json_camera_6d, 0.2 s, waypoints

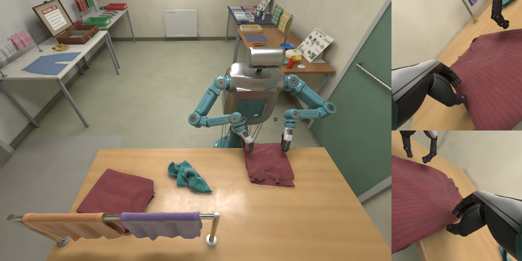R 334 120 1171, 9 79 61, 50 50 -71, 28, tips 15 25 125, 21 68 126, 4 69 125. L 574 111 1177, -3 80 59, 20 -58 79, 29, tips 15 -25 124, 21 -68 125, 4 -69 125. Base. Camera 1793, -1 -70 -72
{"right": {"position": [0.334, 0.120, 1.171], "rotation": [0.864, -0.364, 0.347, 0.495, 0.498, -0.712], "gripper": 0.028, "thumb": [0.015, 0.025, 0.125], "index": [0.021, 0.068, 0.126], "middle": [0.004, 0.069, 0.125]}, "left": {"position": [0.574, 0.111, 1.177], "rotation": [-0.979, -0.142, 0.145, 0.201, -0.578, 0.791], "gripper": 0.029, "thumb": [0.015, -0.025, 0.124], "index": [0.021, -0.068, 0.125], "middle": [0.004, -0.069, 0.125]}, "base": [0.000, 0.000, 0.000]}

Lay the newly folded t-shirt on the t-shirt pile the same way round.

{"right": {"position": [0.334, 0.121, 1.170], "rotation": [0.864, -0.366, 0.345, 0.495, 0.495, -0.714], "gripper": 0.029, "thumb": [0.015, 0.025, 0.125], "index": [0.021, 0.069, 0.126], "middle": [0.004, 0.069, 0.125]}, "left": {"position": [0.574, 0.111, 1.177], "rotation": [-0.979, -0.142, 0.144, 0.200, -0.579, 0.790], "gripper": 0.030, "thumb": [0.015, -0.025, 0.124], "index": [0.021, -0.069, 0.125], "middle": [0.004, -0.069, 0.125]}, "base": [0.000, 0.000, 0.000]}
